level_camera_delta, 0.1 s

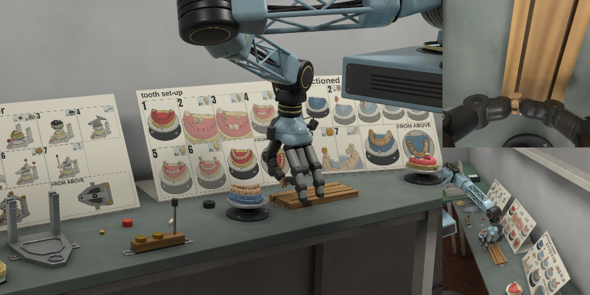R 166 547 1803, -3 100 5, 60 6 -80, 8, tips 0 -18 158, 30 96 175, 0 13 160, -30 99 174. Camera 600, 0 25 97, 100 -1 0

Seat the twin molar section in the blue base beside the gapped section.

R498482498499482499492t500505498i500499501m500492496r500497502
